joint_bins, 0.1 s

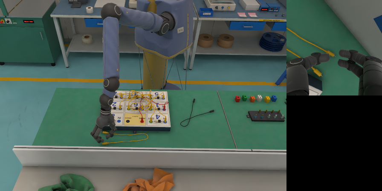R joints -4 121 -48 82 -30 19 -172, 433 -1112 54, 16 -30 -94, -13 -95 28, 22, tips 0 -23 159, 15 22 160, -15 21 160. Torso joints 555. Base. Camera 1166 -1550 1194, -50 53 -68, 71 70 2

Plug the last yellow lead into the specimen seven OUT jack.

116 133 129 127 135 133 127 36 128 128 128 128 128 128 128 128 128 128 128 128 128
